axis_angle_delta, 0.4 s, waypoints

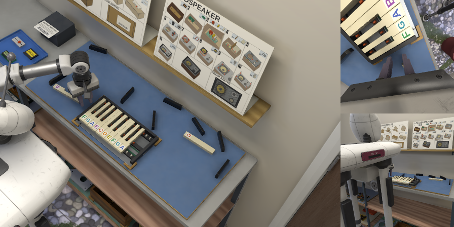R 581 150 61, -1 -3 -100, -95 30 0, 27. Base. Camera -78 -715 1480, 48 33 -81, 65 -76 7

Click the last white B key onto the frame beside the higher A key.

position: -0.7 9.2 -1.2; rotation: 0.07 0.00 1.00 26.4
base: 0.0 0.0 0.0
